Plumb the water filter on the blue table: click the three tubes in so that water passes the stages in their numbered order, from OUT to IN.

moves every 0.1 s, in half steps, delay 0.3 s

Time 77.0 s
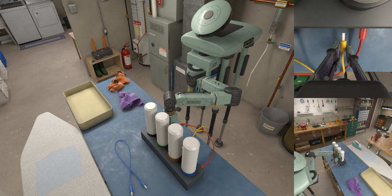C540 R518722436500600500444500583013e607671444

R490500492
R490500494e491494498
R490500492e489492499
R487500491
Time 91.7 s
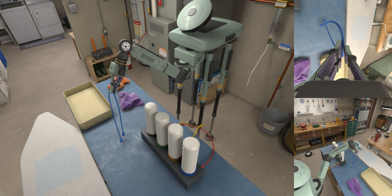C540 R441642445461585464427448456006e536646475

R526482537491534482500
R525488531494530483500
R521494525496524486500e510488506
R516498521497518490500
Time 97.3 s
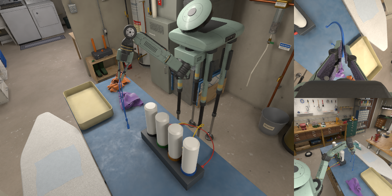C540 R451633460467590471406467506006e538639479

hold
hold
hold
hold
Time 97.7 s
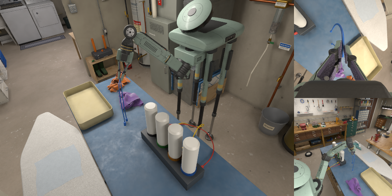C540 R451633460467590471406467506006e538639479

hold
hold
hold
hold
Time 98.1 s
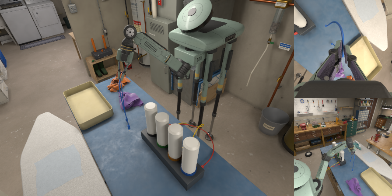C540 R451633460467590471406467506006e538639479

hold
hold
hold
hold
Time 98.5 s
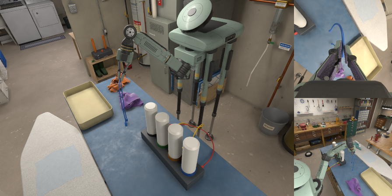C540 R451633460467590471406467506006e538639479

hold
hold
hold
hold
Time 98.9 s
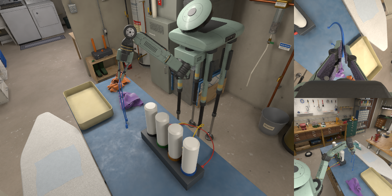C540 R451633460467590471406467506006e538639479

hold
hold
hold
hold
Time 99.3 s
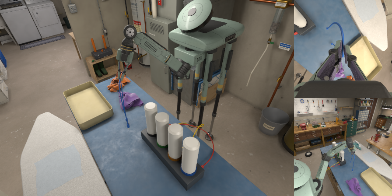C540 R451633460467590471406467506006e538639479

hold
hold
hold
hold
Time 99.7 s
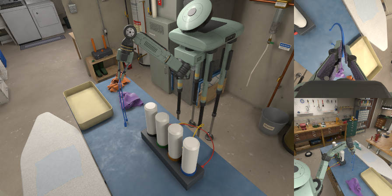C540 R451633460467590471406467506006e538639479

hold
hold
hold
hold
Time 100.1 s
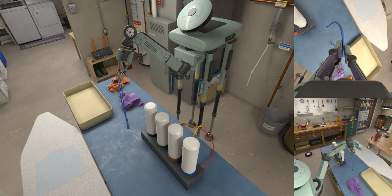C540 R451633460467590471406467506006e538639479

hold
hold
hold
hold
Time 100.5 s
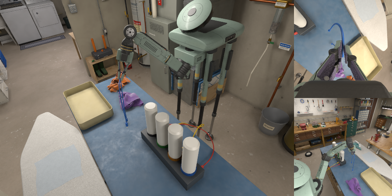C540 R451633460467590471406467506006e538639479

hold
hold
hold
hold
